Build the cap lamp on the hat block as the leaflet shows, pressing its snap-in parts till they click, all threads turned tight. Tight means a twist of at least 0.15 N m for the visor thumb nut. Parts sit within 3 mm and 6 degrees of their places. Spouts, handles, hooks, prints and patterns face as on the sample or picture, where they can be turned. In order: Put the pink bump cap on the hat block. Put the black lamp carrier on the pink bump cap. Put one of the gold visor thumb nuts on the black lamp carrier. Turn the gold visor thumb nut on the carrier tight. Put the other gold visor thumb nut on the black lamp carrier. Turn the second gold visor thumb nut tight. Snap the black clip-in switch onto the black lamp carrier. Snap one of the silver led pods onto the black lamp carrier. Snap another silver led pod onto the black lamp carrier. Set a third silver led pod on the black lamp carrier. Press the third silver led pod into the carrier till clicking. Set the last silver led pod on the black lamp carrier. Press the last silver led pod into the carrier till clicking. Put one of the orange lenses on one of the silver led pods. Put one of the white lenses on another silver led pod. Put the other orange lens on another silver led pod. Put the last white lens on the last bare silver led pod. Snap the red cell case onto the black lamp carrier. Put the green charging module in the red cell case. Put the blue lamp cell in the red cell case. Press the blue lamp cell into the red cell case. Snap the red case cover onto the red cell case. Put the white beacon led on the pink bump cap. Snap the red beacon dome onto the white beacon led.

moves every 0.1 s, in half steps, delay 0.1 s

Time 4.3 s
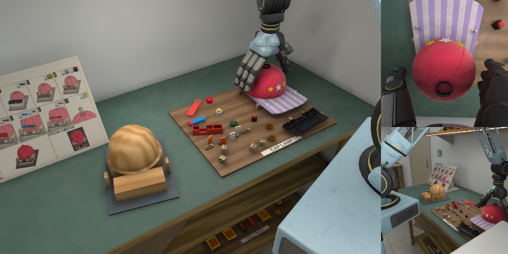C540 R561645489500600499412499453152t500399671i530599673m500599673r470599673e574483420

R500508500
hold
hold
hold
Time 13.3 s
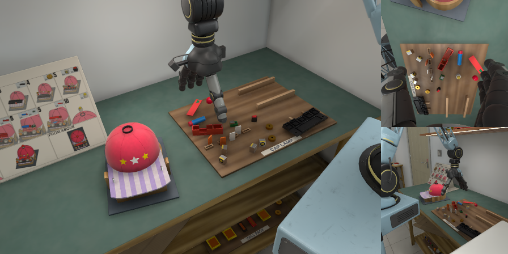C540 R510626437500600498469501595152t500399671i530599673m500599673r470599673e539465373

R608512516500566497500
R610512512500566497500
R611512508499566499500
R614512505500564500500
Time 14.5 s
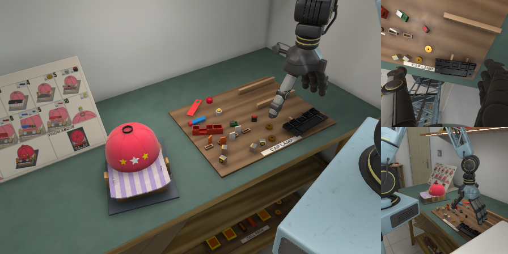C540 R579635439499600498581502558152t500399671i530599673m500599673r470599673e556465388

R558530499500508500500
R531530499
R511520498
hold
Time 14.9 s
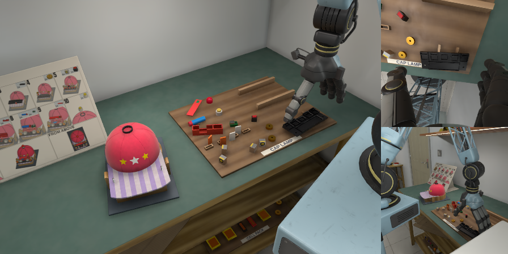C540 R588640439499600498583502555152t500399671i530599673m500599673r470599673e560468395

hold
hold
hold
Ri500502499r500502499
Rt500502501i500509496m500498501r500508496
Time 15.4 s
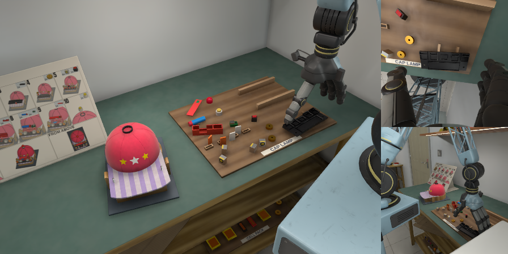C540 R588640439499600498583502555152t500399671i530599673m500599673r470599673e560468395

Rt500505503i500517490m500495503r500517491
Rt500508504i500520487m500493504r500521487
Rt500507504i500517488m500494504r500514490
Rr500509492
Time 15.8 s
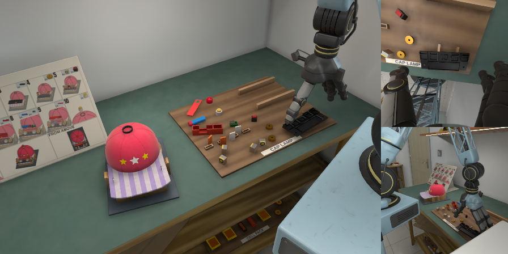C540 R588640439499600498583502555152t500405674i530621660m500593677r470620661e560468395

hold
hold
Rr500501499
Rt500504500m500496500
Rt500507500m500493500
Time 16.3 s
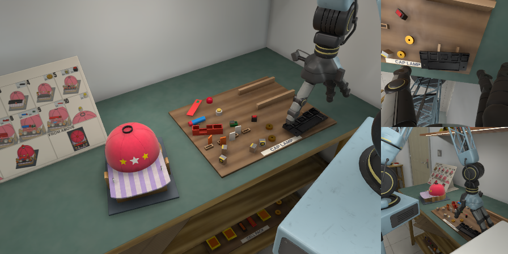C540 R588640439499600498583502555152t500408676i530625657m500589678r470624657e560468395

Rt500509500m500491500
Rt500510500m500490500
Rt500510499m500490499
Rt500508499m500490499
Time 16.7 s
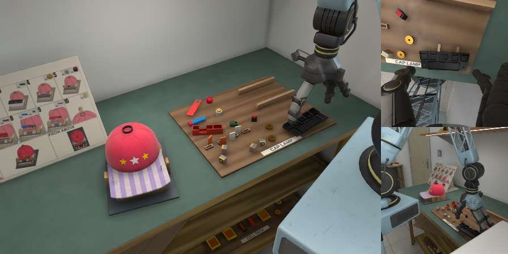C540 R588640439499600498583502555132t500421676i530625657m500576679r470624657e560468395

Rt500507500m500490500
Rt500506500m500490500
Rt500507500m500489500
Rt500508500m500489500
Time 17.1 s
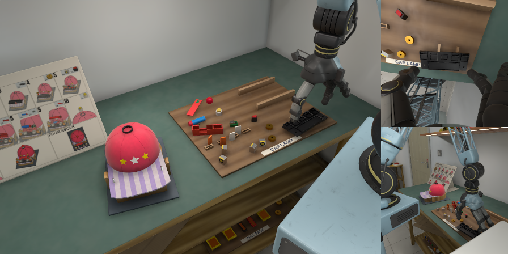C540 R588640439499600498583502555111t500429676i530625657m500563678r470624657e560468395

Rt500508500m500490500
Rt500508500m500495500
Rt500508500m500496500
Rt500509500m500498500
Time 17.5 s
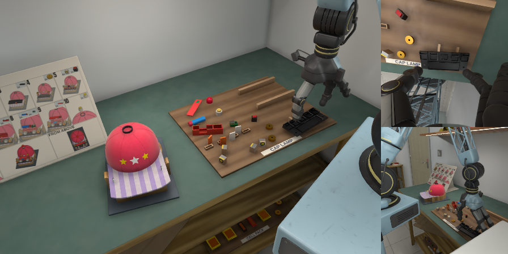C540 R588640439499600498583502555094t500437676i530625657m500555678r470624657e560468395

Rt500499500m500496500
Rt500503500i500497502m500489499r500496503
Rt500500499i500499500m500501500r500501500
Rt500504499i500501499m500503500
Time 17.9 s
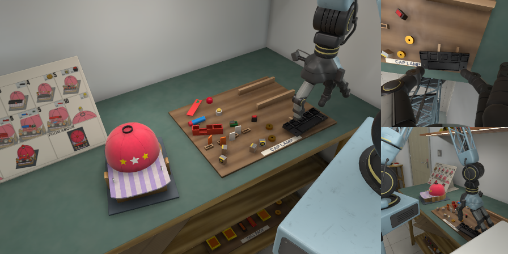C540 R588640439499600498583502555084t500441676i530622659m500548678r470623658e560468395

R501502501t500504500r500502499
R501504501m500502500
R501506501
R500506500
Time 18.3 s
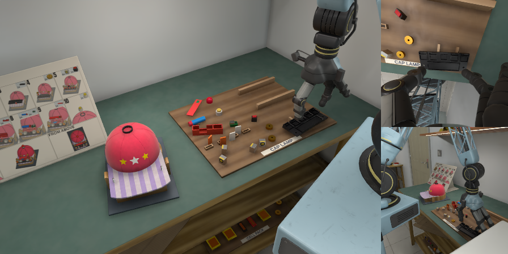C540 R588641439499600498583502555085t500444676i530625657m500552678r470625657e560468396

R500506500501500499500
R500508500
R500510500
R503510500
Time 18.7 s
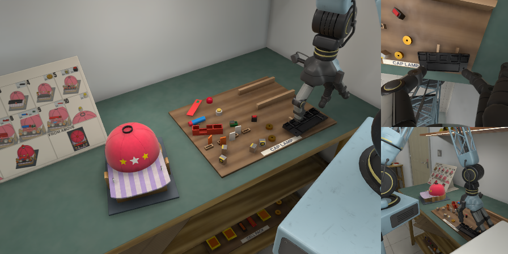C540 R588643439500600499583501556085t500445676i530625657m500553678r470624658e560469397

R504510502
R501510501500498500500
R501512501
R501512501
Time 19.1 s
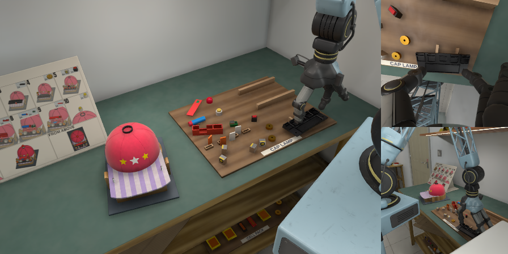C540 R588645440500600499583501556085t500445676i530625657m500553678r470624658e561470400

R503512500
R500512500
R500512500
R501510501
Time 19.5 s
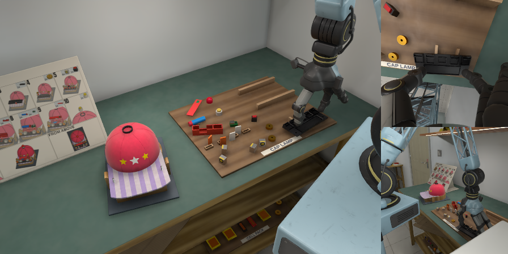C540 R588648440499600499583501556085t500445676i530625657m500553678r470624658e562472403

R501510501
R500510500
R499510499
R500508500
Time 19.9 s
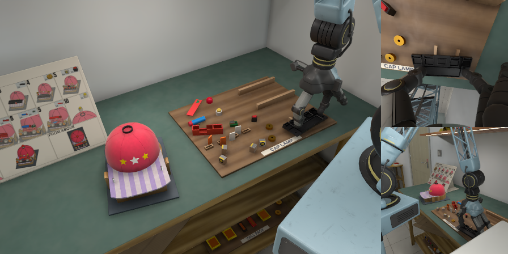C540 R588650440500600499583501556085t500445676i530625657m500553678r470624658e562473405

R501506499
R500504500
R500504500
hold
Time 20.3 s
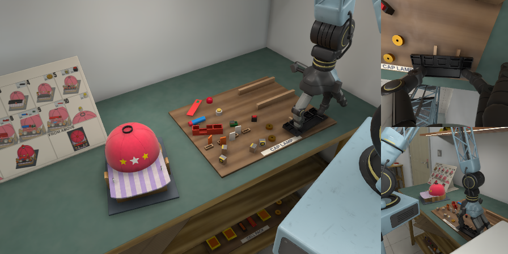C540 R589651440499600499583501556085t500445676i530625657m500553678r470624658e563473406

R500504500
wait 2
Rt500503500m500496500
Rt500507500m500493499
Rt500510494m500490493
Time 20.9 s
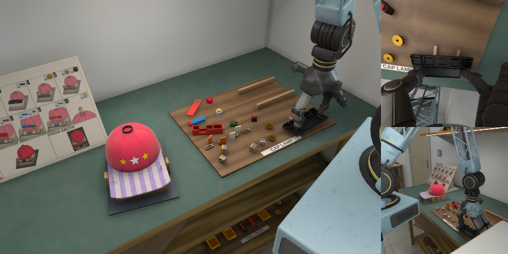C540 R589651440499600498583502556084t500445676i530625657m500552678r470624658e563473406

Rm500495498
Rt500504501i500498502m500494502r500499500
Rt500508503i500493506m500483502r500496503
Rt500514501i500493506m500475498r500493506
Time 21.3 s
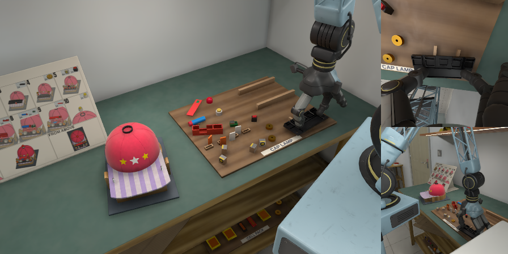C540 R589651440500600499583501556074t500449674i530624658m500547676r470622660e563473406

Rt500515499i500492506r500493505
R499498499t500519498i500492506m500474493r500494504
R499482499i500492506r500495503
R489462494500496500500i500492505r500499500
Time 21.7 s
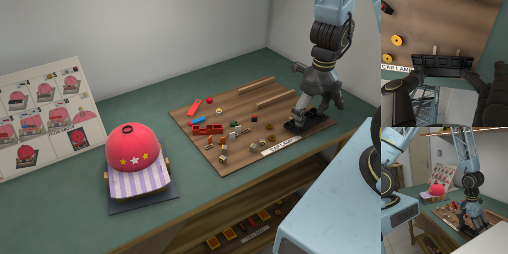C540 R589650440500600499583501556073t500449675i530615665m500546677r470610669e563473405

R473446481500492500500i500492505
R448444463500480500500i500492505r500504497
R429450451499464501500i500492505r500505497
R415460444499448501500
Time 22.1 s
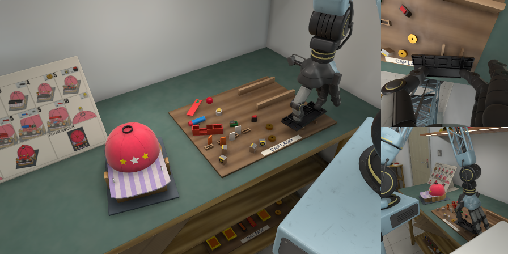C540 R582640435500600499577501564073t500450676i530604672m500547677r470603674e559464389

R411468442500438500500
R408476442500434500500
R408478442499432501500
R407480444499432501500
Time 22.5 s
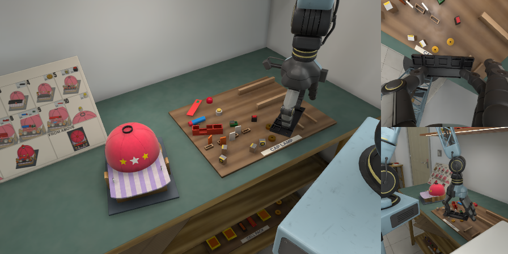C540 R566634425500600499548500588073t500450676i530599675m500547677r470608670e558459376

R405480445499432501500
R404482446499432501500
R404482449497432500500
R404482452499434501500
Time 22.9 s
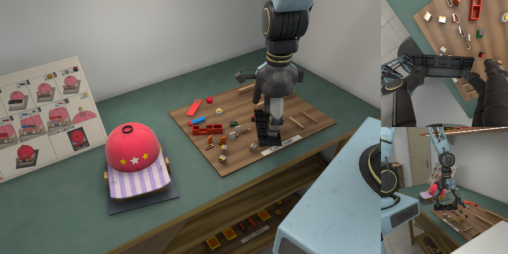C540 R545630412501600499495501600073t500450676i530599675m500547677r470608670e557455362

R402480453499434501500
R402480456499434501500
R399480459499434501500
R396482461499434501500
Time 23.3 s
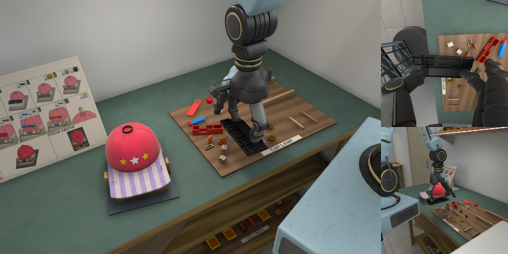C540 R525626402502600499450502587073t500450676i530599675m500546677r470608670e555455356

R396482461499434501500
R396484464499436501500e471508488
R396486467497436503500e466510492
R391490468497436503500e462514499
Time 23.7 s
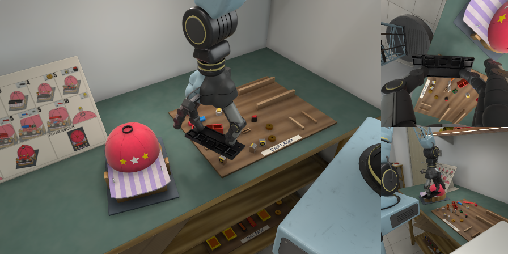C540 R504622394502600499416502555073t500450676i530599675m500546677r470608670e549456353

R393492470499436501500
R391496471500436500500
R391500471499436501500
R390510472499440501500
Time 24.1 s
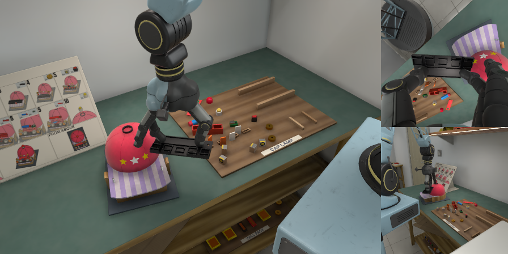C540 R482621388503600499401503512073t500450676i530599675m500546677r470608670e540460354

R391522474499446501500
R404538476500456503500
R425552481500472503500
R455556489500486503500
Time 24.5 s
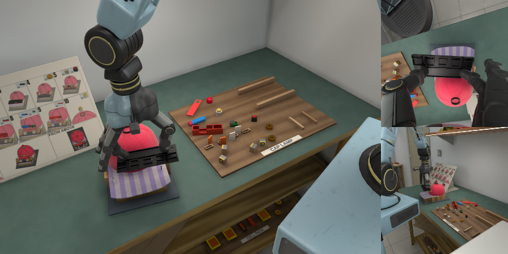C540 R461627382503600499403503476073t500450676i530599675m500547677r470608670e525468357

R479550497
R494534500
hold
R501502501
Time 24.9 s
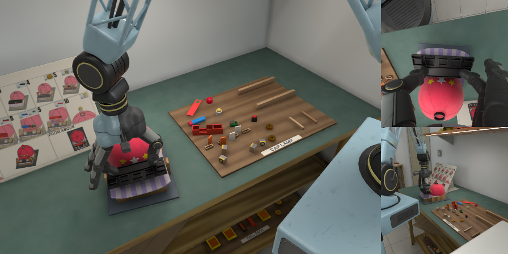C540 R456636381503600499404502473073t500450676i530599675m500547677r470608670e519472359

hold
hold
R501506501
R503512503499498499500
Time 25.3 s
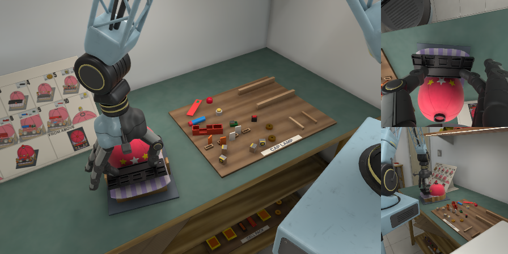C540 R456636381502600499404502473073t500450676i530599675m500547677r470608670e519472359

R501516504
R501516504
R500512500
R500508500
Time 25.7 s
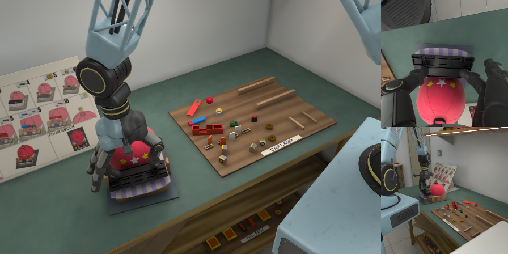C540 R457639382503600498404502472073t500450676i530599675m500547677r470608670e517474360

R500506500
hold
R501502499
hold
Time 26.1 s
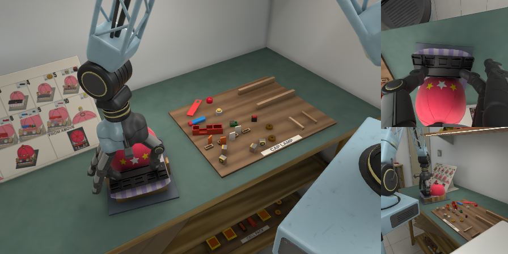C540 R457640382503600499404502472073t500450676i530599675m500547677r470608670e517474361

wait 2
R500504500
R500508500
R500512500
R500512500
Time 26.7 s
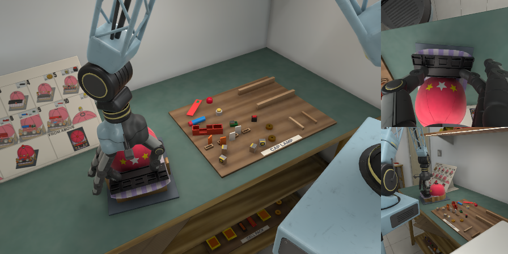C540 R457641382503600499404502472073t500450676i530599675m500547677r470608670e516475361

R501510501
R500506500
R501504501
hold
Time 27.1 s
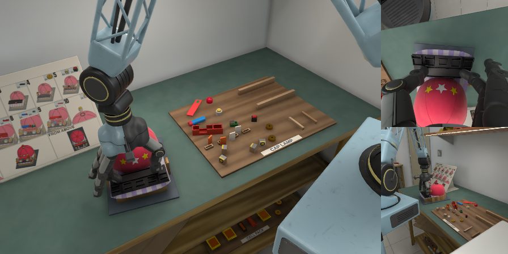C540 R457643382502600498404502472074t500449676i530599675m500546676r470608670e515476361

hold
R500502500t500514499m500480496
R500500500t500505500m500493499
R500496500t500499500m500500501
R500490500m500501502
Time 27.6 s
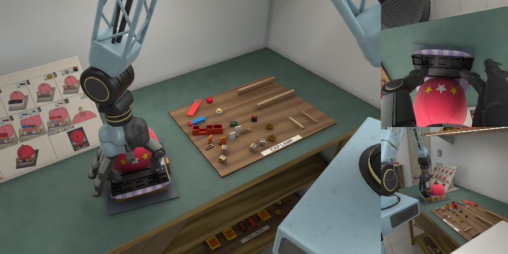C540 R457643382502600498404502472074t500449676i530599675m500546676r470608670e515476361

R500480500t500499500m500502502
R500474500t500499500i500507496m500503501r500505497
R501474501i500514491r500507495
R501480501t500501500i500514491m500501500
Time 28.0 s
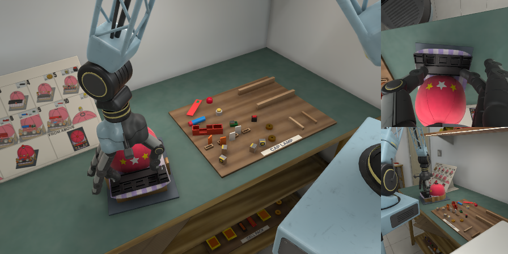C540 R457639382503600499404502472077t500449676i530603673m500549678r470610669e518473360

R500488500t500501500i500514490r500511491
Ri500512490r500509492
Ri500509492r500509492
Ri500506495r500509492
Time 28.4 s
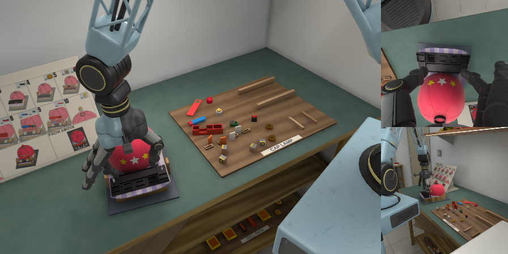C540 R457637382503600499404502472077t500449676i530620661m500549678r470617663e519473360

hold
R501492501t500503498m500496498r500505495
R503476500t500507493m500493493
R514456506500508500500t500510488m500491488
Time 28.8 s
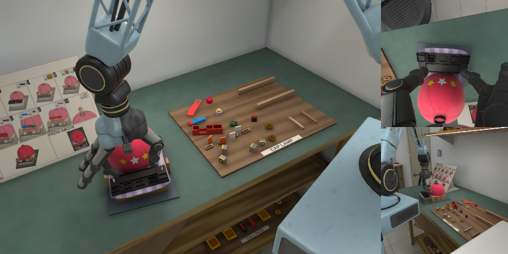C540 R457636382503600499404502472072t500451675i530624657m500546677r470622660e520472360

R530440516500518500500t500511485m500491486
R553442530500536500500t500510488m500491489
R575456543500554500500t500508493m500490494
R589476549500568500500m500490498
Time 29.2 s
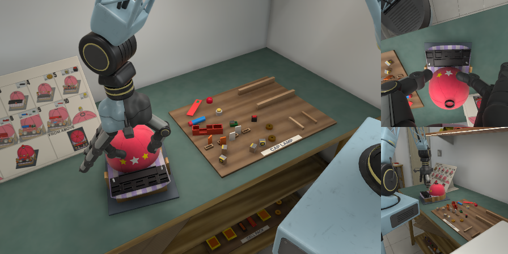C540 R464625386502600498401502489045t500465660i530624657m500533661r470620661e532464357

R596490554500572500500t500503499m500494499e542478493
R599502554499574499500t500503501m500495500
R598510552500574497500t500505502m500496500
R596516554501576499500t500502501m500499500
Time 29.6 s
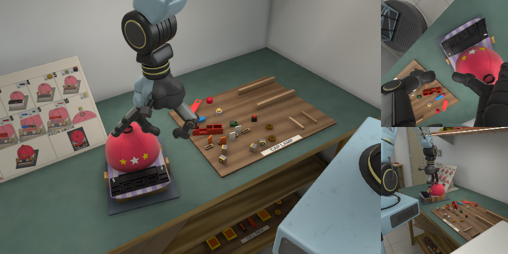C540 R481623395501600497406502533033t500469657i530624657m500526660r470620661e538461357

R596520554501574499500t500503499i500498501m500496498r500504497
R596522554501574499500t500501500i500500499m500499500r500505495
R596526554501574499500t500503500i500501499
R595528552501574499500t500502499i500500501m500496499r500501499
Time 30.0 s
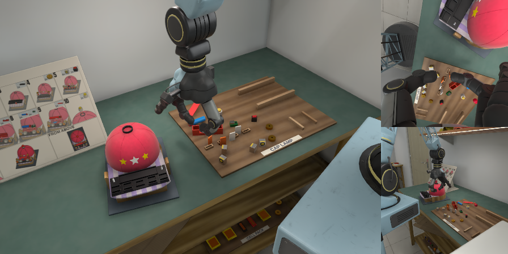C540 R503627408500600498441502581027t500472658i530623658m500522659r470623659e542460361

R595528552501574499500t500501500i500501500m500500501r500502499
R595528552501574499500t500501500m500499500
R595526552501574499500t500501501m500502501
R596528551500574497500
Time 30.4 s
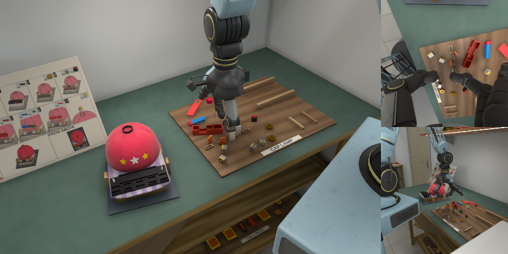C540 R522633419499600498490501600024t500474658i530625657m500521660r470624657e543462369

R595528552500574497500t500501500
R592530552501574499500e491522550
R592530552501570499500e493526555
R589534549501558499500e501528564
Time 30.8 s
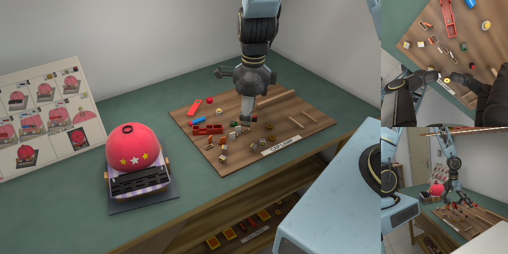C540 R541639429499600499542501591024t500475658i530625657m500522660r470623658e542466380

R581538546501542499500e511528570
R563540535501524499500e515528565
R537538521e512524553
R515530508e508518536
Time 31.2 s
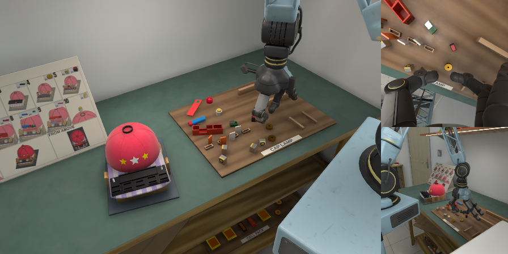C540 R555646437500600499564501577024t500475658i530625657m500522660r470623658e544471391

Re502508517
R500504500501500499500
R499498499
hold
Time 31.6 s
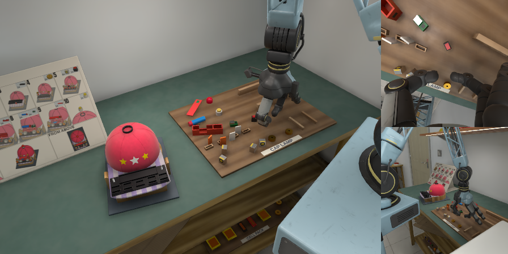C540 R557650438500600499564500576024t500475658i530625657m500522660r470623658e544473395

hold
R504488499500496500500
R509478495500490500500
R519474488500478500500
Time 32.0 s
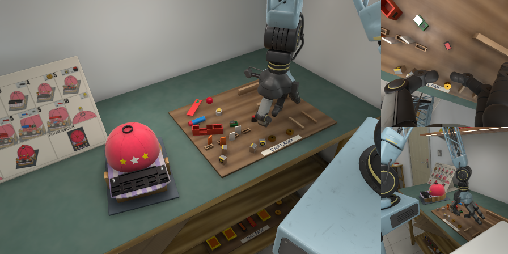C540 R557648438500600500563500578024t500475658i530625657m500522660r470623658e545471393

R532480482500464500500
R545488479500452500500
R552498475499446499500
R548506476499450499500
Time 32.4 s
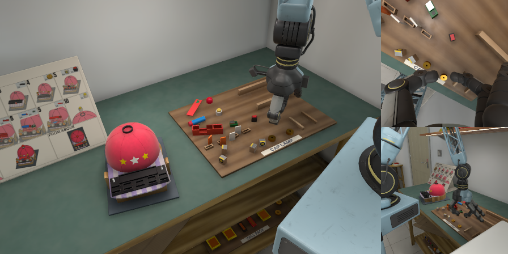C540 R565645435500600500540500592024t500475658i530625657m500522660r470623658e555467392

R537514481500462500500
R523522487500478500500
R513526494
R503518497
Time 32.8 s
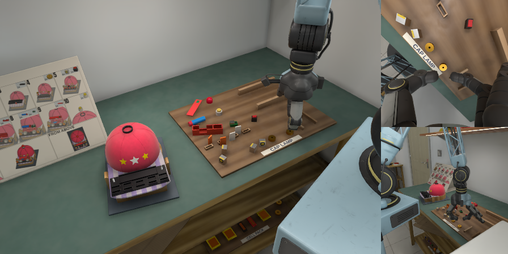C540 R571648431500600500517500599024t500475658i530625657m500522660r470623658e563468398

hold
hold
R500500500
hold
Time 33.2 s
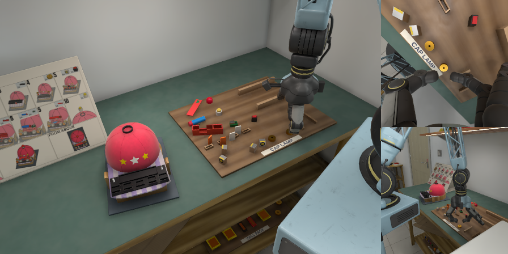C540 R571649431501600500517500598024t500475658i530625657m500522660r470623658e563469399

R500508500
R500522500
R500532500
R500532500
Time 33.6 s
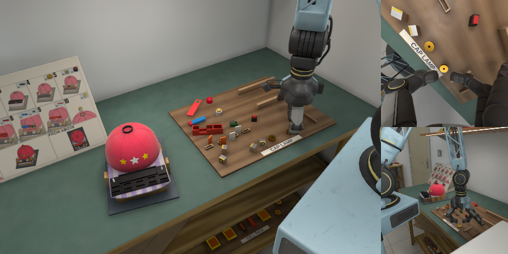C540 R571652431501600500518500598024t500475658i530625657m500522660r470623658e564471403

R500524500
R500518500
R500512500
hold
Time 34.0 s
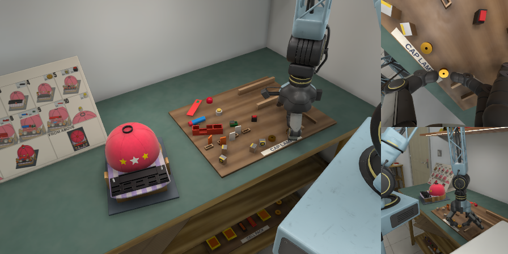C540 R571657431501600499518500598024t500475658i530625657m500522660r470623658e566474408

hold
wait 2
Rt500504500m500496500
Rt500505500m500495500
Rt500505500m500495500
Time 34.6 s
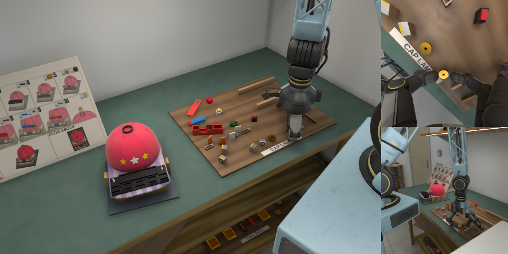C540 R571658431500600500518500598021t500477658i530625657m500521660r470623658e566474408

Rt500504500m500495500
Rt500499499m500498499
Rt500501498i500498502m500495497r500499501
R500492500i500495504r500497503
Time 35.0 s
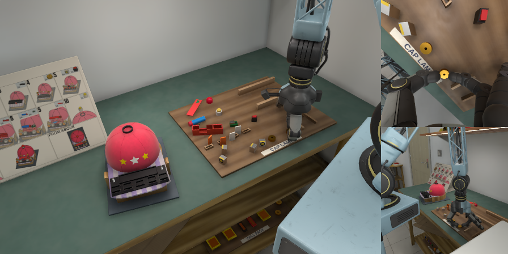C540 R571657431500600500518500598016t500478658i530625657m500518660r470623658e566474408

R500476500t500503499i500494505m500495498r500496504
R486456494i500495504r500496504
R461444484t500504498i500493505m500495498r500495504e470460427
R428444470500504500500t500505498i500492506m500494497r500496503e464460417
